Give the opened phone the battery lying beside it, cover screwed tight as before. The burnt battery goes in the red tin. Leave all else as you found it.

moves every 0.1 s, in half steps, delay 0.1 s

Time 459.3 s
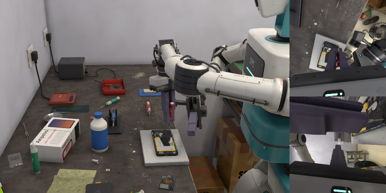C524 R544638489481505402516599502000e595611616 L529644522506599489588500548011e535576455

L500506500499522498500
hold
L500504500500502500500
hold
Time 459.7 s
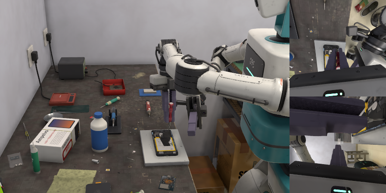C524 R544638489481505402516599502000e595611616 L529644522504599488595500531011e536576456

hold
L500502500
L500498500500494500500
L500496500500464500500
L499494498500432500500
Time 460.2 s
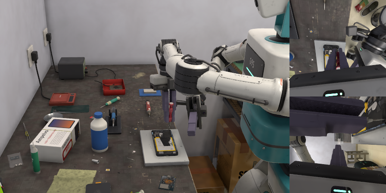C524 R544638489481505402517599502000e595611616 L529644523504599488595500532011e536576456

L499494498500418500500e495498487
L499494498500416500500
L499494498500416500500
L499494498500422500500e493492477
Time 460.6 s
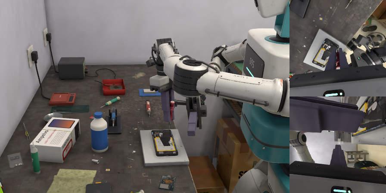C524 R544638489481505402516599502000e595611616 L529643522510599492562500579011e534576453

L499498498500452500500
hold
L501500502498498501500
hold
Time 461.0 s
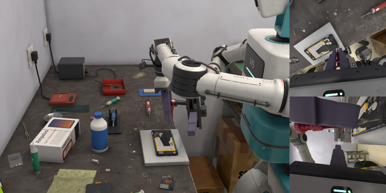C524 R544638489481505402516599502000e595611616 L529642522513599497528500596011e533575450

L500500500500500500500
hold
L502500499500494500500
L502500499500456500500
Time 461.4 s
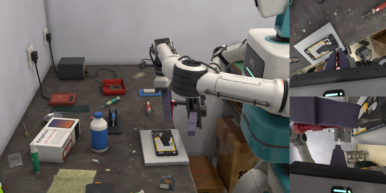C524 R544638489481505402517599502000e595611616 L529642522512599496528500596011e534575451

L500500500500418500500
L499500498500402500500
L499500498500398500500e492492464
L500500500500398500500
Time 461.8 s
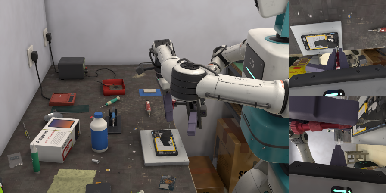C524 R544638489481505402517599502000e595611616 L529642522512599503476500597011e532576446

L500498500500398500500
L500500500500398500500e497482477
L500500500500400500500
L502500499499400498500
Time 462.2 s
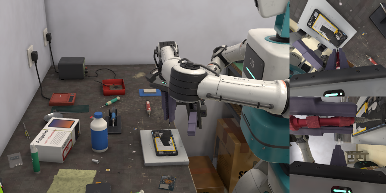C524 R544638489481505402516599502000e595611616 L529642522506599511414499552011e531573440

L502500499499398498500
L500500500500398500500e504474505
L500500500500398500500
L500500500500398500500
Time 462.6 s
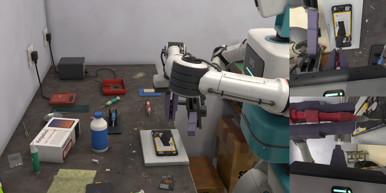C524 R544638489481505402516599502000e595611616 L529642522497599512403500477011e531568439

L500500500500398500500e508478520
L500500500500398500500
L501498502500404500500
L500498500500442500500
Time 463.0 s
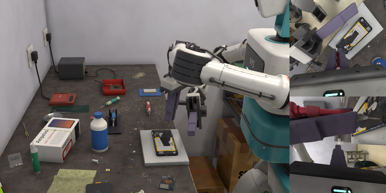C524 R544638489481505402517599502000e595611616 L529642522489599507447500415011e533564443

L500500500500480500500
hold
hold
L495496498500462500500
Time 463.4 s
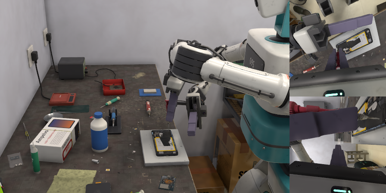C524 R544638489481505402517599502000e595611616 L529642522488599503472500404011e534563446

L489494494500422500500e509484518
L479494491501410502500
L471496488501410502500
L466500486501410502500
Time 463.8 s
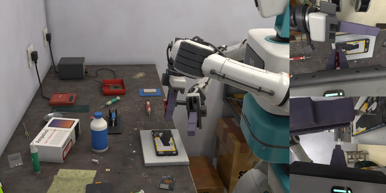C524 R544638489481505402516599502000e595611616 L526641521487599497519500402011e535561449

L464502485501410502500e504500516
L466502486500410500500e504500516
L469502487498410501500e505504513
L477506490499410503500e504508516
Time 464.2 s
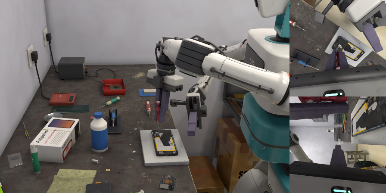C524 R544638489480505402516599502000e595611616 L519641517492599489578500437011e536561452

L484508493499416503500e503510514
L492504497501448502500e499508509
hold
L499500498500498500500
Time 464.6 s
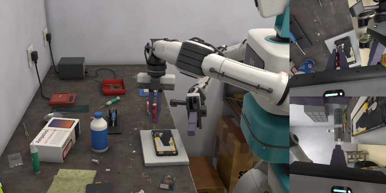C524 R544638489481505402517599502000e595611616 L515643516498599486599500490011e537563454

L500500500
hold
hold
hold
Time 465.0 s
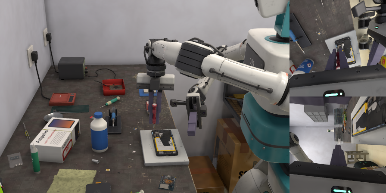C524 R544638489481505402516599502000e595611616 L515643516499599486600500491011e537564454

L499500503
L499504503
L500510500
L499510498
L500510500
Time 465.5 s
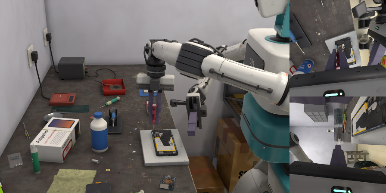C524 R544638489481505402517599502000e595611616 L515644516499599486600500490011e537564455

L500506500
hold
hold
hold
L500504500500548500500e499494492
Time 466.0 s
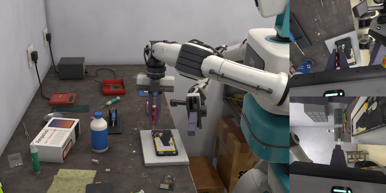C524 R544638489481505402516599502000e595611616 L515644516498599486600500490011e537565455

L502504499500596500500
L502504499500612500500
L502504499499616498500e490496470
L502504499499616498500
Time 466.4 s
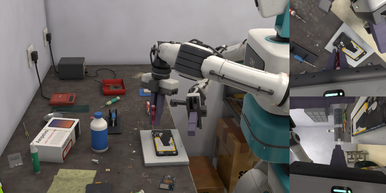C524 R544638489481505402516599502000e595611616 L515645516489599490571501430011e535564451

L501504497499616498500
L499504498499616498500e489506461
L499504498499614498500
L501506497497614499500
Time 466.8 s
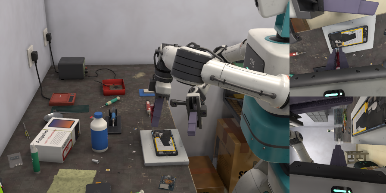C524 R544638489481505402516599502000e595611616 L515644516486599502491500400011e533564442

L501506497498614501500e491518467
L499506498500616500500
L499506498499616498500
L499506498497614499500e496524489
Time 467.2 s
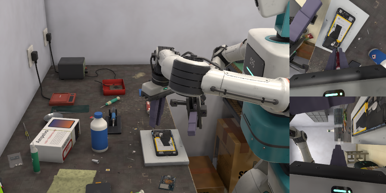C524 R544638489481505402516599502000e595611616 L515644515492599512418500443011e531567434

L499506498498614501500
L498504501500616500500
L498504501500616500500e500520515
L498506501500614500500
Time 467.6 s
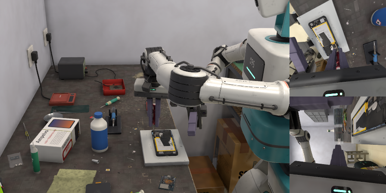C524 R544638489480505402516599502000e595611616 L514644515504599514404500526011e530573433

L498506501500614500500
L501506502500616500500e506510541
L501506502501616502500
L501506502499616503500
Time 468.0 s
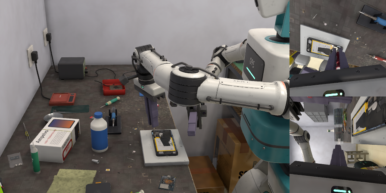C524 R544638489480505402516599502000e595611616 L514644516513599506458500591011e531576440

L501506502498616501500
L501506502500614500500e511498543
L500504500500614500500
L500504500500616500500
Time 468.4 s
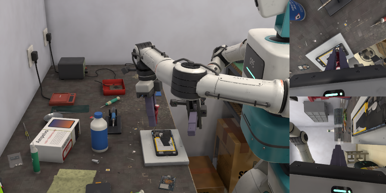C524 R544638489481505402516599502000e595611616 L514644516513599494543500590011e533577450

L500504500500608500500e506500519
L501504502500566500500
hold
L500504500
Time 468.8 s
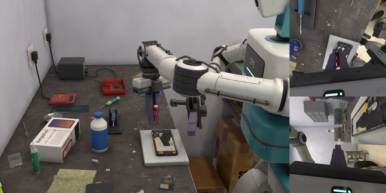C524 R544638489481505402516599502000e595611616 L514644516507599487587500549011e535576454

L500504500500502500500
hold
hold
L500502500
L500498500
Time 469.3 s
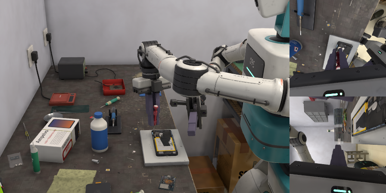C524 R544638489481505402516599502000e595611616 L514644516507599487588500548011e535576454

L500490500
L500484500
L500488500
hold
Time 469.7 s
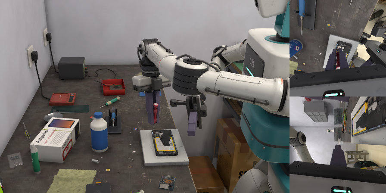C524 R544638489481505402516599502000e595611616 L514642516506599487588500548011e535575454

hold
L506496500500476500500
L510492498500450500500e496494491
L516488496500442500500e494492481
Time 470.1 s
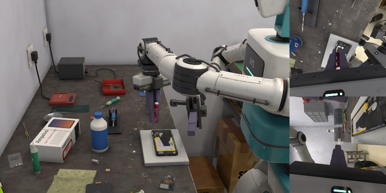C524 R544638489481505402516599502000e595611616 L515642516508599488581500559011e534575453

L519484494500442500500e493492477
L524480495501444497500e493486473
L524480495499442498500e494488474
L517486495500442500500e493494473
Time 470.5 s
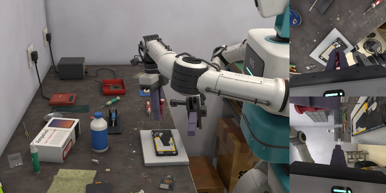C524 R544638489481505402517599502000e595611616 L520638515513599493547500588011e533573448

R500498500 L514490497500448500500e495494476
R500492500 L508484499500468500500
R501482502500500500530 L506474500499488503500
R502472514 L508460499500498506500
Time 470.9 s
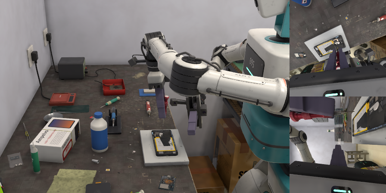C524 R544637489481505402517599502000e595610616 L522634514514599498518500598011e532571443

R501468534 L510446498501500508500
R504470557 L511438500501500508500
R504476574 L512444504500500506500
R505482582 L513460512500500504500
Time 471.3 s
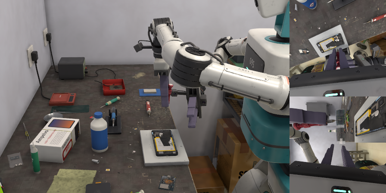C524 R545630499480506402517599502030e600602620 L525622514507600499517500599011e533564442

R501484584499500496500 L514476518
R494486576494500481500 L511490517501500502500
R485486560489500463500 L505498513
R474488543486502443500 L503500507
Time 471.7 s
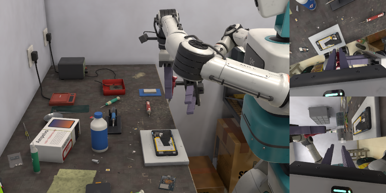C524 R544627517481505402527596500030e609588624 L527618518505600499517500599011e534561444

R465490531483502425500
R462490524480502419500
R462490524480502418500
R462490524482500419500
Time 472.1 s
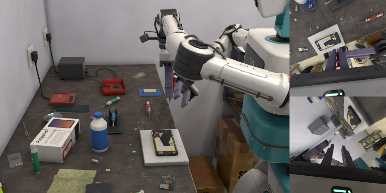C524 R537624524482503402574566488030e608588624 L527618518505600499517500599011e534561445

R466492522483500425500
R474494517488500442500
R482496509491500463500
R491498504495502483500
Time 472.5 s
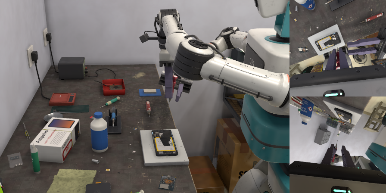C524 R530622528483501401596521484030e604591623 L527618518505600499517500599011e534561445

hold
R500500500500500500500
hold
R500500500
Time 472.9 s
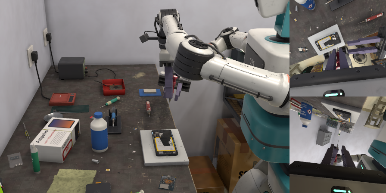C524 R529622528483500402597516483030e604592623 L527618518505600499517500599011e534561445

hold
R500500494
R498500484
R494500470
R492500460
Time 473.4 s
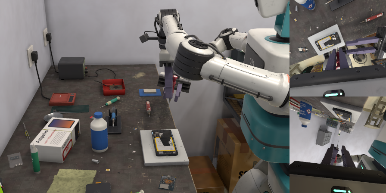C524 R529622526483500402597516483030e603592623 L527618518505600499517500599011e534561445

R492500460e479508496
R495500465e481506495 Le502492499
R495500478
R497502488
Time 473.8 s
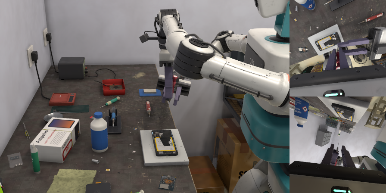C524 R528622518483500401597516483030e599595622 L527618518505600499517500599011e534560445

hold
hold
R500498500500500500470
hold
R500500500
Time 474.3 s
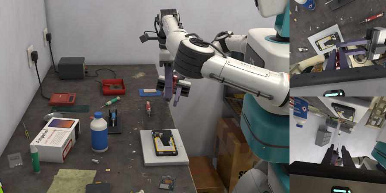C524 R527622517483500402597516483030e598596622 L527618518505600499517500599011e535560445

hold
hold
hold
hold
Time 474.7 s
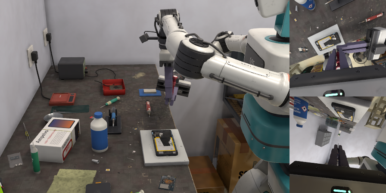C524 R527622517483500402597516483005e598596622 L527618518505600499517500599011e535560445

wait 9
L500500500500500500529
hold
hold
hold
hold
hold
hold
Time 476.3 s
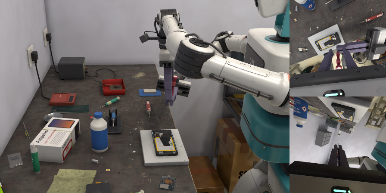C524 R527622517483500402597516483005e598596622 L527618518505600499517500599040e535560445

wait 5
L494500502
L486498503
L472494505
L455492507
L447486502
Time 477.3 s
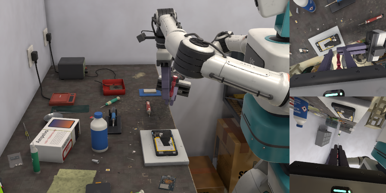C524 R527622517483500402597516483005e598596622 L524617519505600499517500599040e535560447

L446480489
L454472467
L468468442
L489474418e488482421
